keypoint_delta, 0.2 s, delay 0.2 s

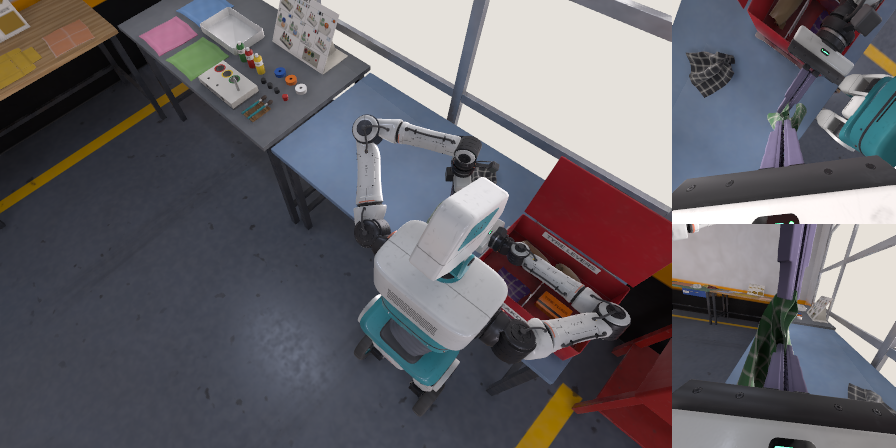R 317 1268 727, -69 17 71, 72 -1 70, 3. L 304 1168 728, 2 100 1, -8 1 -100, 3. Base. Camera 1489, -7 87 48, 100 8 0

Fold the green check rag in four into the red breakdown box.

R509435488520559496514558489 L491473505508500498518499505 B500500500
